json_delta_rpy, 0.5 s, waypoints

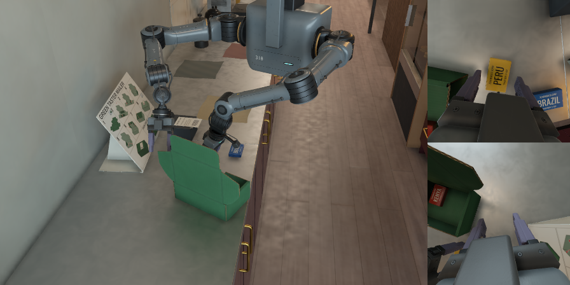R 598 -227 145, 45 22 -86, 43 -90 0, 61. L 436 -115 50, 0 -34 -94, -100 0 0, 76. Base. Camera 1597 727 1063, -68 -48 -55, -55 83 -4

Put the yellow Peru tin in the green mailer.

{"right": {"position": {"x": -0.3, "y": -0.1, "z": -0.2}}, "left": {"position": {"x": 0.3, "y": 0.1, "z": -26.5}, "rotation": {"roll": 0.0, "pitch": 0.0, "yaw": 0.1}}, "base": {"forward": 0.1, "left": 0.0, "turn_left": 0.0}}
